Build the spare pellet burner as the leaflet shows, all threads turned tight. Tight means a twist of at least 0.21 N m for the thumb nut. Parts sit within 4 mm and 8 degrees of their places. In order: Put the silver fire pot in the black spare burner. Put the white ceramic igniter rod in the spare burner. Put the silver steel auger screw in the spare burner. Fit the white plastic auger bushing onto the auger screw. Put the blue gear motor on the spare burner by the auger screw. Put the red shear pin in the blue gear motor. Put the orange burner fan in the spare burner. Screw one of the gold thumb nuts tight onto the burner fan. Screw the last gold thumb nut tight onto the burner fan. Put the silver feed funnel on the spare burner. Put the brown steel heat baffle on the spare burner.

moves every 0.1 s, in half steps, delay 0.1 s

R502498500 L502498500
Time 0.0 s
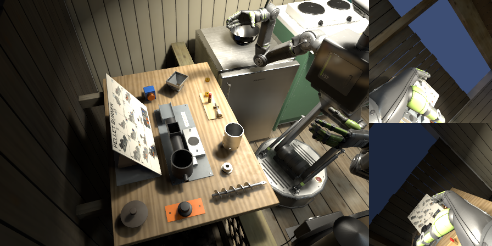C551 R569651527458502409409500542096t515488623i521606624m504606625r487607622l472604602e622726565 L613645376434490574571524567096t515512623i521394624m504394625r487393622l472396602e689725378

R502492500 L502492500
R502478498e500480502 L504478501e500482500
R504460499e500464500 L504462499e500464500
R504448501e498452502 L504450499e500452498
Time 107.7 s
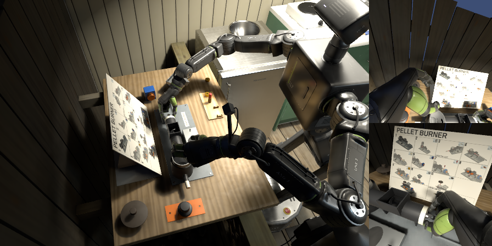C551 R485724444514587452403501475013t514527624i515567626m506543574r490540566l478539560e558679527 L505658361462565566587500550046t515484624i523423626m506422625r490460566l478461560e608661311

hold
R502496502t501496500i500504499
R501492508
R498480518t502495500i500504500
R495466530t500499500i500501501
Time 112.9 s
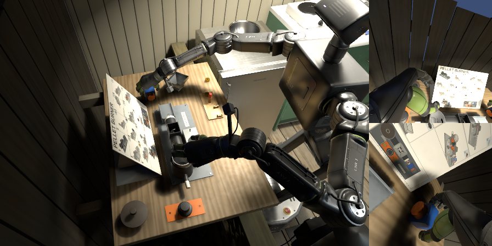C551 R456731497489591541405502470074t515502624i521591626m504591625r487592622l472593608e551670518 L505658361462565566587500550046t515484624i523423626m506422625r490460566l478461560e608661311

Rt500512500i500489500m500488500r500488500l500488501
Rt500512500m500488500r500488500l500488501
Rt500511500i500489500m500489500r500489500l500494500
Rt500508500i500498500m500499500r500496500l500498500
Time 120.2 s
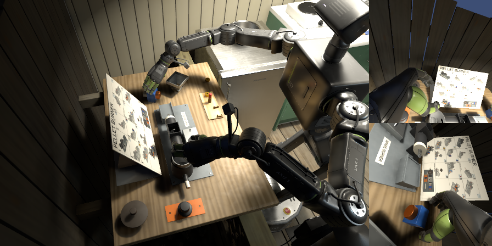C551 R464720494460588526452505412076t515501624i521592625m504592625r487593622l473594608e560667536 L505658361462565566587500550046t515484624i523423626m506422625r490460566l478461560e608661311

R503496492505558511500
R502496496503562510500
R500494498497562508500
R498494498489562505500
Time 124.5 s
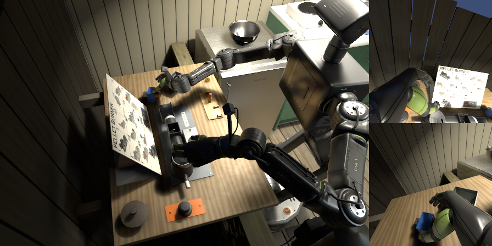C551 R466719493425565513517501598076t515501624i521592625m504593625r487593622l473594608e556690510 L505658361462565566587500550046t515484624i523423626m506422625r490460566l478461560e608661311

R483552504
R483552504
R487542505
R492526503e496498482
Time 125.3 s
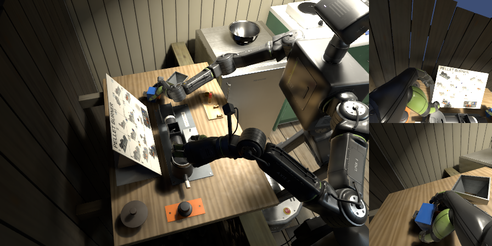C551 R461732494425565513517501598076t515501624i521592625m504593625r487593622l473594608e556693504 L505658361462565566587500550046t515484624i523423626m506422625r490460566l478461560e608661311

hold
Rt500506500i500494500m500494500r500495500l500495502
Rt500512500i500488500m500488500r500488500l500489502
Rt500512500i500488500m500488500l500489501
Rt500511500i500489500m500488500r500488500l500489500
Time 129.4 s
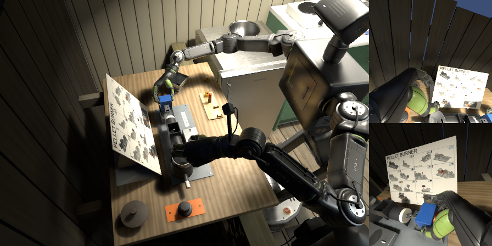C551 R480718466521565427403502474050t515513624i520579625m504579626r487579622l473574609e564683535 L505658361462565566587500550046t515484624i523423626m506422625r490460566l478461560e608661311

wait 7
R504494500
hold
R504494500
hold
hold
R502494500500498498500
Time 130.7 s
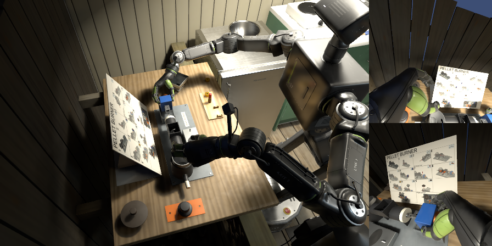C551 R480718466521565427403502474050t515513624i520579625m504579626r487579622l473574609e564682535 L505658361462565566587500550046t515484624i523423626m506422625r490460566l478461560e608661311

R500496498503496494500
R498498496505496492500
R498500498505498492500
R498502500
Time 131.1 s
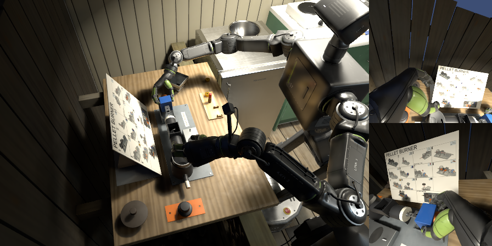C551 R479719465526565429404508472050t515513624i520579625m504579626r487579622l473574609e562681532 L505658361462565566587500550046t515484624i523423626m506422625r490460566l478461560e608661311

R498504500
R500502500498500504500
R504498500497500508500
R508500503497500510500
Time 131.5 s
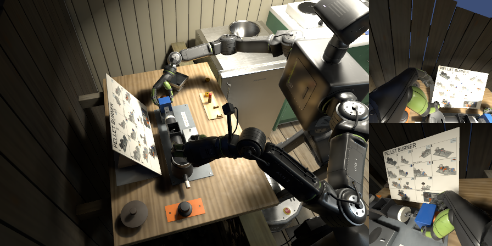C551 R479720465525565428404506472050t515513624i520579625m504579626r487579622l473574609e562683532 L505658361462565566587500550046t515484624i523423626m506422625r490460566l478461560e608661311

R508498503497500512500
R508500503
R506498501500500504500
hold
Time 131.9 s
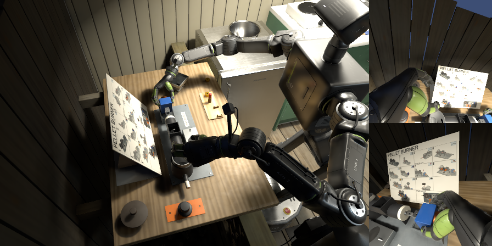C551 R480721465521566428404500472050t515513624i520579625m504579626r487579622l473574609e564685533 L505658361462565566587500550046t515484624i523423626m506422625r490460566l478461560e608661311

R504496500
hold
Rt502524496i501487498m500492498r499497499
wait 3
R504496496
R505496492
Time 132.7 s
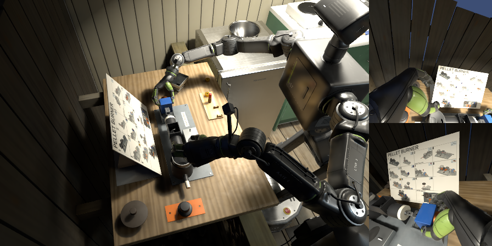C551 R480721465521566428404500472050t515513624i521579625m504579626r486579621l473574609e564685533 L505658361462565566587500550046t515484624i523423626m506422625r490460566l478461560e608661311

R507496489
R507496489
R505496488
R505496488
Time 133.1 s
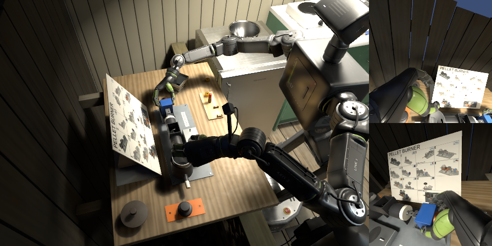C551 R481721462521566428404500472050t515513624i521579625m504579626r486579621l473574609e564685533 L505658361462565566587500550046t515484624i523423626m506422625r490460566l478461560e608661311

R505496488
R505496488
R507496489t501524496r501498500
R507496489
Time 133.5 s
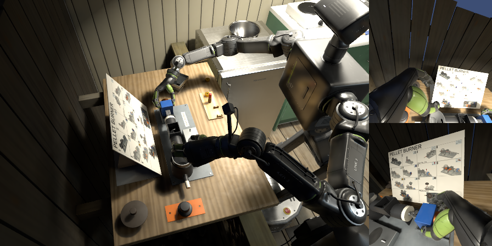C551 R481721460522566428404500471050t515513624i521579625m504579626r487579621l473574609e564685533 L505658361462565566587500550046t515484624i523423626m506422625r490460566l478461560e608661311

R505496488
R505496488
R505496488
R505496488
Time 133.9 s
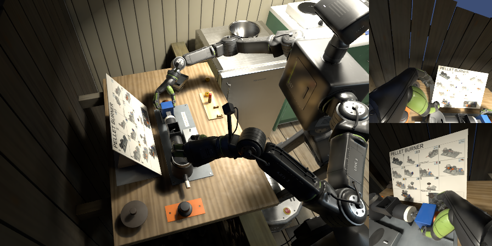C551 R482721458521566428404500472050t515513624i521579625m504579626r487579622l473574609e564685532 L505658361462565566587500550046t515484624i523423626m506422625r490460566l478461560e608661311

R505496490
R505496492
R507498495
hold
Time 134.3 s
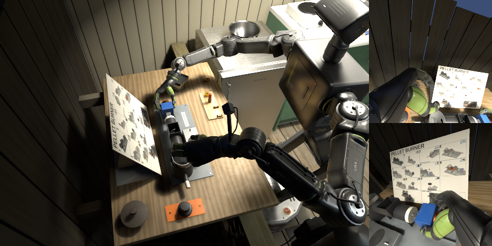C551 R482721457521566428404500472050t515513624i521579625m504579625r487579622l473574609e564685532 L505658361462565566587500550046t515484624i523423626m506422625r490460566l478461560e608661311

hold
R504496498500500500500
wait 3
Rt501521497i500488499m500493499
R504498496t500509499i500495499m500497499r500499500
R505500494t500499500i500501500m500501500r500501500l500501500
Rt500497500i500503500m500503500r500503500l500503500
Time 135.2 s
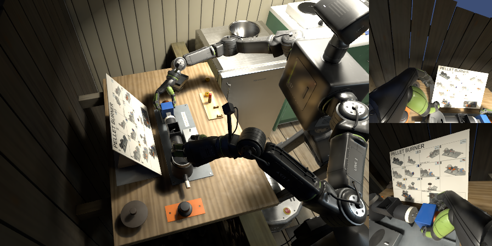C551 R482721457521566428404500472052t514513624i521580625m504580625r487580622l473574609e564685532 L505658361462565566587500550046t515484624i523423626m506422625r490460566l478461560e608661311

R507500495500498500500t501495500i500504500m500505500r500505500l500505500
R504500498t501487500i500513500m500514500r500513500l500519498
Rt501489500m500511500r500511500
Rt500494500i500507500m500507500
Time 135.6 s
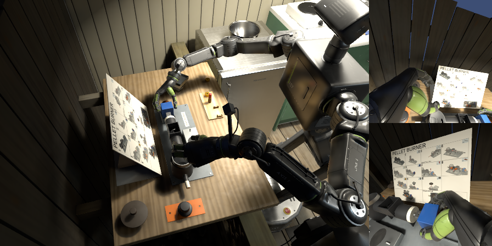C551 R482721456522566428404500471075t515502625i521591626m503592626r487591622l472591608e563685532 L505658361462565566587500550046t515484624i523423626m506422625r490460566l478461560e608661311

hold
Rm501500500
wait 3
R502492504
R501484506
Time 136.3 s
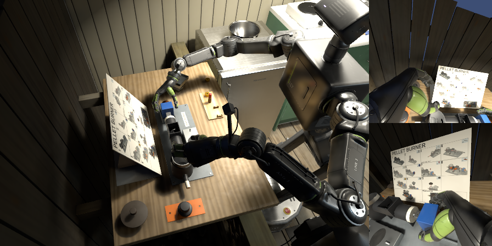C551 R482721457522566428404500471077t515501624i521593626m504593626r487593622l473594607e563685532 L505658361462565566587500550046t515484624i523423626m506422625r490460566l478461560e608661311

R499470512
R498458516
R498442520
R498432520
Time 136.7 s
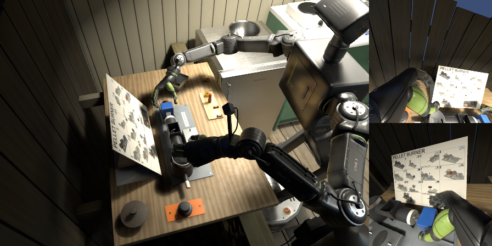C551 R481711460522566428404500471077t515501624i521593626m504593626r487593622l473594607e563681534 L505658361462565566587500550046t515484624i523423626m506422625r490460566l478461560e608661311

R499440514
R501458510
R502476504
hold
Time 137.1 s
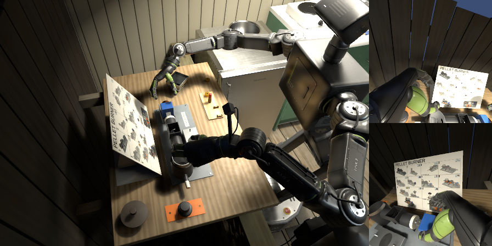C551 R481704462522566428404500471077t515501624i521593626m504593626r487593622l473594607e563678536 L505658361462565566587500550046t515484624i523423626m506422625r490460566l478461560e608661311

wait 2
Rm500499500
Rt500498500i498503500m500489497r500496500
Rt500493500i496508500m500468486r501476494l501487503
Rt500489499i495511499m501458467r502453474l505459496
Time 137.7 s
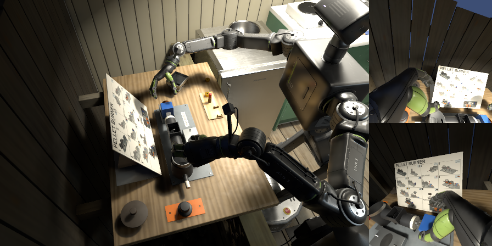C551 R481704461522566428404500471075t515500624i520595626m504586624r487591622l473594607e563678536 L505658361462565566587500550046t515484624i523423626m506422625r490460566l478461560e608661311

Rt501490499i496509498m502464456r502455455l507445472
Rm502482468r503473455l505461454
Rr502492473l502487460
Rt500499500m500499493l499501479
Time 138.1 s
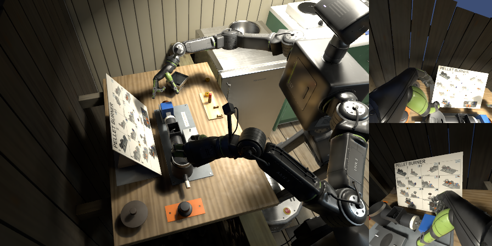C551 R481704461522566428404500471071t515489623i516605624m506544579r490540572l479537568e563678536 L505658361462565566587500550046t515484624i523423626m506422625r490460566l478461560e608661311

Rm500500495l501500495
R506496503t500513501i500491501r500500496l501500496
R517498508502500500500t500513501i500489501
R534502517506500501500t500514501i500487501l500501498
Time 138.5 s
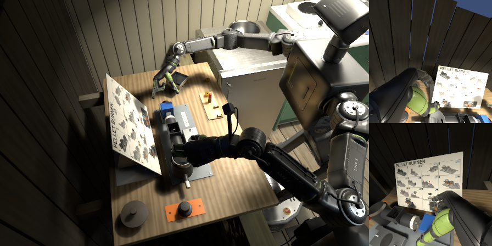C551 R481704462522566428404500471064t515493624i516600625m506544575r490540568l479538561e564677537 L505658361462565566587500550046t515484624i523423626m506422625r490460566l478461560e608661311

R559506532512502503500i500487500e539482554
R580508542516502504500i500486501
R596510550520502504500t500502498i500487500
R601512552522500504500t500508499i500488500
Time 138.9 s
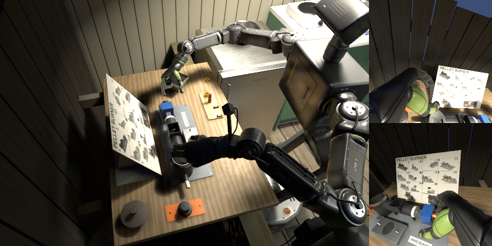C551 R494705469519573434404500473044t515504625i516583626m506544574r490540566l479539560e575673551 L505658361462565566587500550046t515484624i523423626m506422625r490460566l478461560e608661311

R602512550520500504500t500511500i500488500
R602512550520500504500t500511500i500495500
R602512550522500504500t500510500i500495500
R600510548522500504500t499510500i499498500
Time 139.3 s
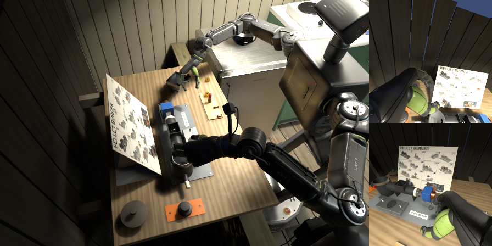C551 R516709481515583446403501474027t515516625i516572626m506544574r490540566l479539560e593665564 L505658361462565566587500550046t515484624i523423626m506422625r490460566l478461560e608661311

R592510543518500504500t500504499i500491498m500500499r500501499l500500499
R577508538516500504500t500501500i500499500m499500500r500501500l501500500
R554506525512500501500t501506499i501493499m500500499r500500499l500500499
R531502513t502517496i502486496m500500497r500500497l500500498
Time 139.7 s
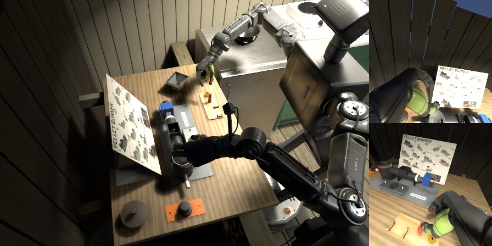C551 R534711491512590458403501475018t515522624i516567625m506543574r490540566l479539559e608657569 L505658361462565566587500550046t515484624i523423626m506422625r490460566l478461560e608661311

R512500505t500501500i499501500m500500501r499500500l500500501
R504500500t499497501i498508501r500500501l500500501
R502498500502500500500t499492502m500500502
R502498500
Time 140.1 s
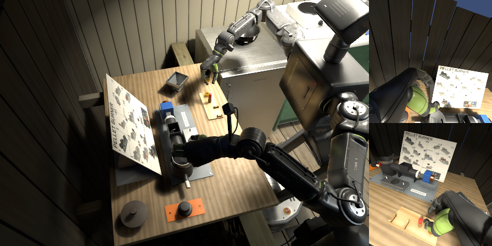C551 R536712492512590459403501475014t515526624i515566625m506543574r490540566l479539559e609656569 L505658361462565566587500550046t515484624i523423626m506422625r490460566l478461560e608661311

hold
hold
hold
hold
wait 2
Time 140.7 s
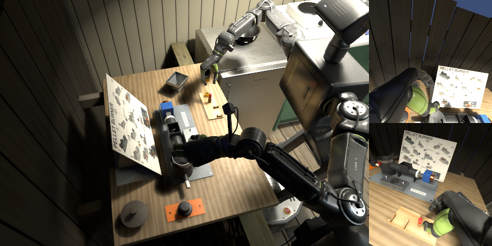C551 R535712492512591460403502475017t515524624i515569625m506543574r490540566l479539560e609656569 L505658361462565566587500550046t515484624i523423626m506422625r490460566l478461560e608661311

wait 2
R502510496
R503524492
R505540486
R506552480500498500500
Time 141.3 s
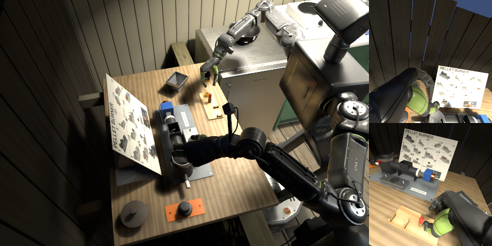C551 R536717491512591460403502475017t515524624i515569625m506543574r490540566l479539560e608658569 L505658361462565566587500550046t515484624i523423626m506422625r490460566l478461560e608661311

R506552480
R506544484
R505528490
R505516494
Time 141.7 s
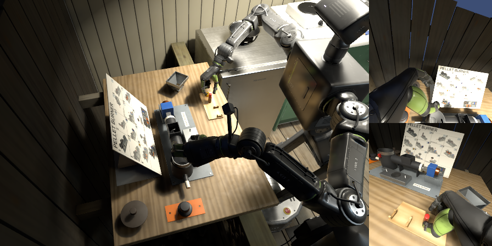C551 R537727487513591460404502474017t515524624i515569625m506543574r490540566l479539560e604662568 L505658361462565566587500550046t515484624i523423626m506422625r490460566l478461560e608661311

hold
hold
hold
Rt500505500i500496500
R502498500
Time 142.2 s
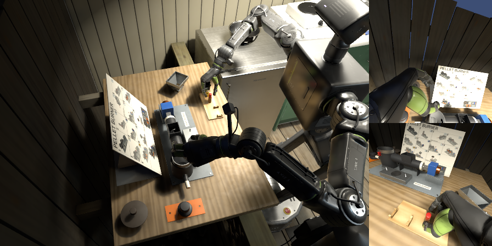C551 R537728487512591460403502474016t515525624i515569625m506543574r490540566l479539560e604662568 L505658361462565566587500550046t515484624i523423626m506422625r490460566l478461560e608661311

Ri500496500
Rt500504500i501496500
Ri501496500
Rt500503500i501496500
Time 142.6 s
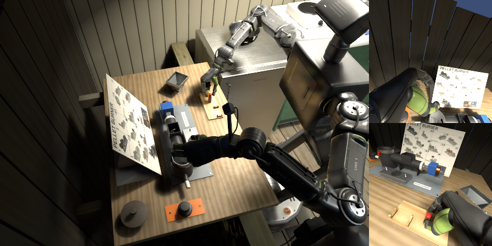C551 R537728487512591460403502474008t515531624i516564625m506543574r490540566l479539560e604662568 L505658361462565566587500550046t515484624i523423626m506422625r490460566l478461560e608661311

Rt500503500i500496500
Rt500504500i500496500
Ri500496500
Rt500501500i500499500
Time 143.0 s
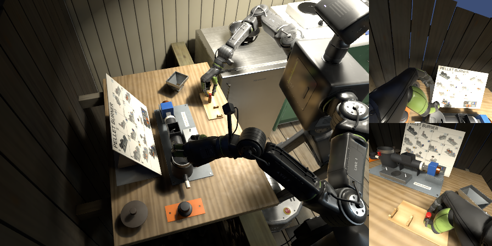C551 R537728487512591460403502474004t515533625i516560626m506543574r490540566l479539560e604662568 L505658361462565566587500550046t515484624i523423626m506422625r490460566l478461560e608661311

Rt500505498i500495498m500500499r500500499l500500499
Rt500509497i501491497m500500497r500500497l501500497
R502494500t501511496i502489496
R502488500t501511497m500500497r500500497
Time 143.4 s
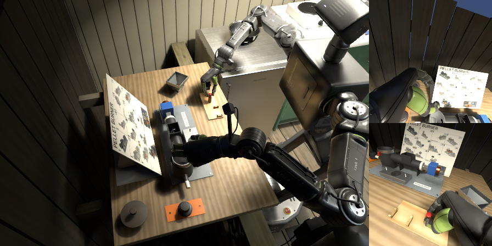C551 R537727487512591460403502474002t515534624i516559625m506544572r490540563l479539557e604662568 L505658361462565566587500550046t515484624i523423626m506422625r490460566l478461560e608661311

R502476500m500500497r500500497l501500498
R502462498m500500497l500500498
R502454496m500500497r500500497l500500498
R503450490m500500497r500500497l500500498
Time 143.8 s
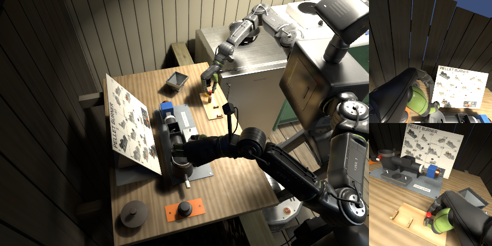C551 R537720487512591460403501474002t515534624i516559625m506544568r491540561l479539555e605660568 L505658361462565566587500550046t515484624i523423626m506422625r490460566l478461560e608661311

R499454474
R493458447m500500497r500501497l500501498
R479464426e428528475
R458470416m500500497
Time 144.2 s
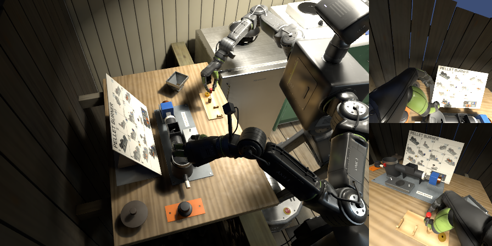C551 R535712477512591459403502474002t515534624i516559625m506544565r491541557l479540552e597663565 L505658361462565566587500550046t515484624i523423626m506422625r490460566l478461560e608661311

R436474419m500501498r499501499l500501499
R421478428
R412478439
R407480447r500502499l500501499
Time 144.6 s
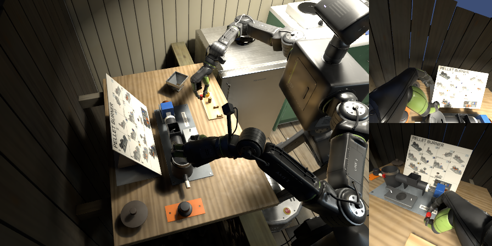C551 R516707459513591460404502474003t515534624i516559625m506545563r490541557l478541552e576670553 L505658361462565566587500550046t515484624i523423626m506422625r490460566l478461560e608661311

R402482454
R397484460
R399488464
R405492469e447494428
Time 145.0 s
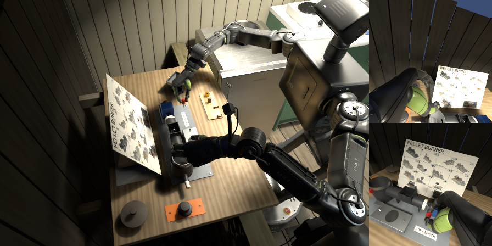C551 R494704450513591460404503474003t515534624i516559625m506545563r490543556l478542551e562672537 L505658361462565566587500550046t515484624i523423626m506422625r490460566l478461560e608661311

R424502476
R451516487
R476524496
R492520501
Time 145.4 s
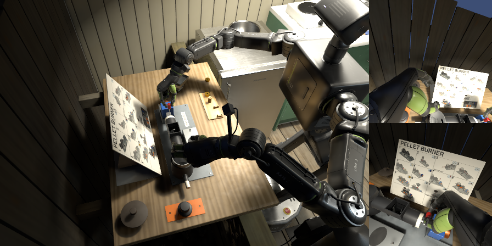C551 R485707447513591460404502474003t515534624i516559625m506545563r490543556l478542551e556672527 L505658361462565566587500550046t515484624i523423626m506422625r490460566l478461560e608661311

R502514502
hold
hold
hold
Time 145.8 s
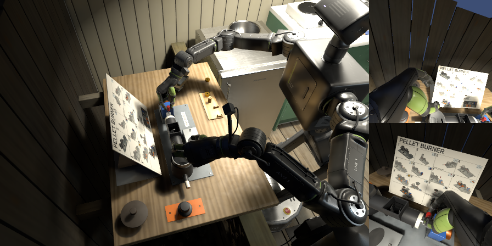C551 R484709447513591460403502474003t515534624i516559625m506545563r490543556l478542551e556673527 L505658361462565566587500550046t515484624i523423626m506422625r490460566l478461560e608661311

hold
hold
R502498502
hold
Rt502511497i501490497
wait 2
R504502502
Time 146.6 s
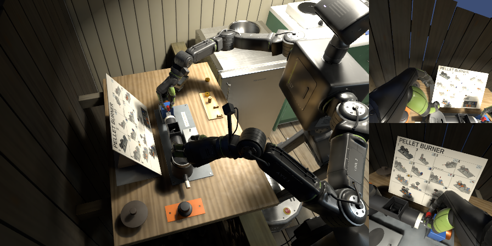C551 R484709447513591460403502474002t516535624i516559625m506545563r490543556l478542551e556673527 L505658361462565566587500550046t515484624i523423626m506422625r490460566l478461560e608661311

R504506504
R504504504498500502500
R502500502
hold
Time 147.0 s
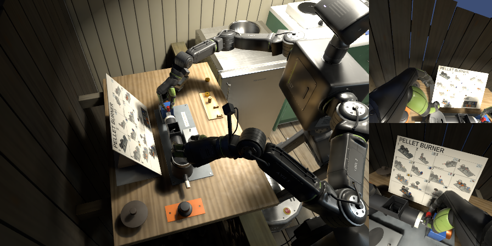C551 R485710447512590459403501474002t516535624i516559625m506545563r490543556l478542551e557674528 L505658361462565566587500550046t515484624i523423626m506422625r490460566l478461560e608661311

hold
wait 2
R502500500
R502502500
R502502502
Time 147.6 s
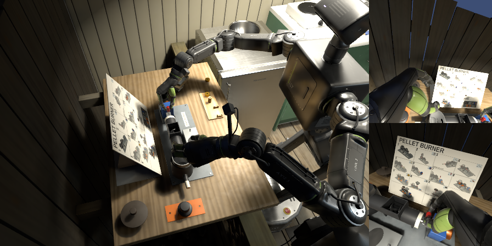C551 R484711447512590459403501474002t516535624i516559625m506545563r490543556l478542551e557674528 L505658361462565566587500550046t515484624i523423626m506422625r490460566l478461560e608661311

R502502502
R504504502
R504504502
R502504502
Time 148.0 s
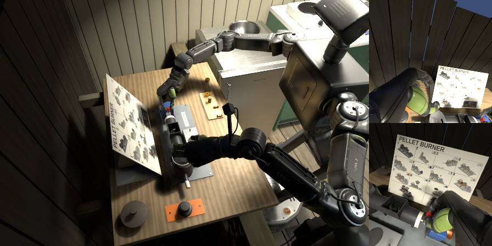C551 R485712447512590459403501474002t516535624i516559625m506545563r490543556l478542551e557675528 L505658361462565566587500550046t515484624i523423626m506422625r490460566l478461560e608661311

R502504502
R502504500
R502504500
R504504500t500510497i502489496
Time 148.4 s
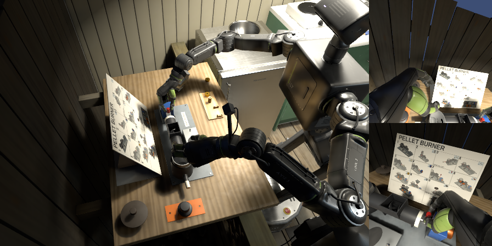C551 R484714447512590459403501474002t516535624i516559625m506545563r490543556l478542551e557675528 L505658361462565566587500550046t515484624i523423626m506422625r490460566l478461560e608661311

R504506502
R504508502500502502500
R502510502
R502508502
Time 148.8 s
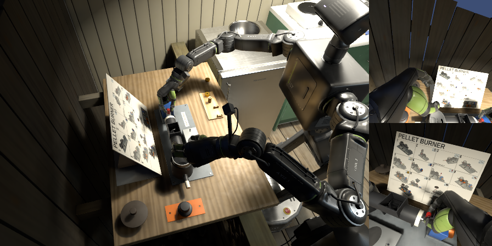C551 R485716447511590459403500475002t515534624i516559625m506545563r490543556l478542551e558676528 L505658361462565566587500550046t515484624i523423626m506422625r490460566l478461560e608661311

R502508502
R504508500500500502500
R504508500
R504506502
